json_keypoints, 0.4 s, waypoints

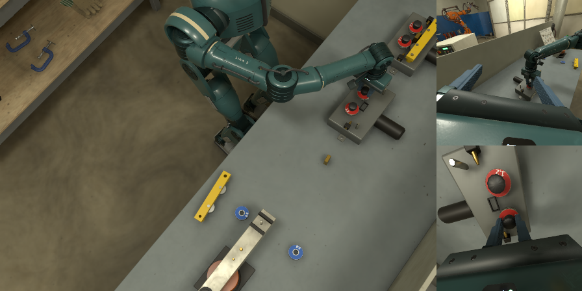R 519 66 88, 0 0 -100, -100 5 0, 26. L 428 323 376, 69 -71 -16, -71 -61 -34, 110. Base. Camera 700 -694 1438, -31 22 -93, 77 63 -11
{"right": {"points": [519.7, 66.1, 207.8, 542.4, 64.9, 87.7, 496.5, 67.2, 87.8]}, "left": {"points": [345.2, 407.7, 394.2, 381.6, 282.7, 353.2, 474.0, 362.6, 397.9]}, "base": [0.0, 0.0, 0.000]}

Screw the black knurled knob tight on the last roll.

{"right": {"points": [519.7, 66.1, 206.7, 536.9, 63.2, 86.7, 502.1, 68.9, 86.8]}, "left": {"points": [345.5, 407.8, 394.0, 381.9, 282.8, 353.1, 474.2, 362.6, 397.7]}}
